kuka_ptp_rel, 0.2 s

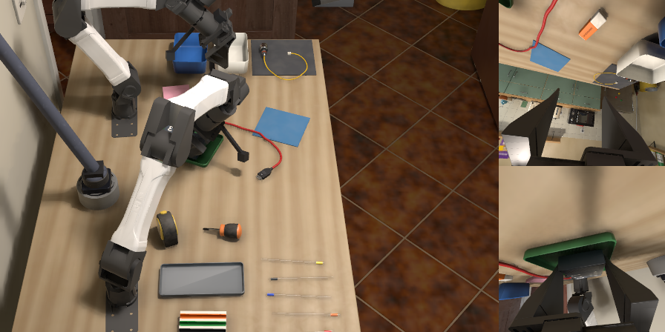R joints 57 49 59 74 52 -93, 257 127 873, -53 31 -79, -51 -86 0, 70. L joints -8 -28 125 40 85 -6, 338 328 1006, 68 0 -74, 0 100 0, 75. Camera 224 -1204 2232, 8 67 -73, 99 -11 2

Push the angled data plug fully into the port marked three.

R: PTP_REL {A1 0.00, A2 0.00, A3 0.12, A4 -0.12, A5 -0.18, A6 0.00}
R: GRIP(59.6)
